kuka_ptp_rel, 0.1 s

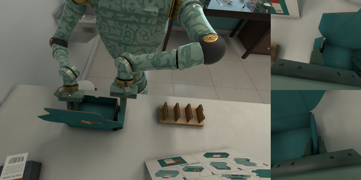R joints 28 34 -41 108 43 -84 60, 518 -191 26, 58 10 -81, 18 -98 1, 17. L joints 100 20 -113 111 80 -89 135, 490 68 126, 51 5 -86, 12 -99 1, 0. Torso joints 346. Base. Camera 759 158 682, -57 -8 -82, -21 98 5

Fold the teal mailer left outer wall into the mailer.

R: GRIP(15.9)
L: PTP_REL {A1 -0.56, A2 -2.50, A3 -0.76, A4 -0.72, A5 -1.74, A6 -2.06, A7 3.33}
L: GRIP(24.0)
